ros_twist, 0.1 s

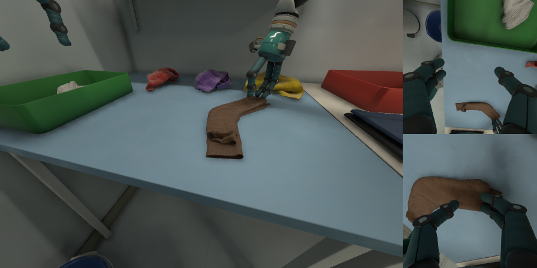R 504 -325 42, -6 25 -97, 22 -94 -25, 38, tips 0 -28 145, 12 27 147, -12 27 147. L 560 152 176, 1 0 -100, 87 -50 1, 90, tips 0 54 145, 12 -53 147, -12 -53 147. Base. Head -20 35. Camera 182 -30 174, 77 -28 -58, -34 -94 0

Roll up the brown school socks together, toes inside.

right_twist: {linear: {x: 0.000, y: 0.000, z: 0.000}, angular: {x: -0.03, y: 0.00, z: -0.01}}
right_gripper: {position: 0.038}
right_thumb: {thumb_x: 0.000, thumb_y: 0.000, thumb_z: 0.000}
right_index: {index_x: 0.000, index_y: 0.000, index_z: 0.000}
right_middle: {middle_x: 0.000, middle_y: 0.000, middle_z: 0.000}
left_twist: {linear: {x: 0.000, y: 0.000, z: 0.000}, angular: {x: 0.00, y: 0.00, z: 0.00}}
left_gripper: {position: 0.090}
left_thumb: {thumb_x: 0.000, thumb_y: 0.000, thumb_z: 0.000}
left_index: {index_x: 0.000, index_y: 0.000, index_z: 0.000}
left_middle: {middle_x: 0.000, middle_y: 0.000, middle_z: 0.000}
cmd_vel: {linear: {x: 0.000, y: 0.000}, angular: {z: 0.00}}
head: {pan: 0.00, tilt: 0.00}
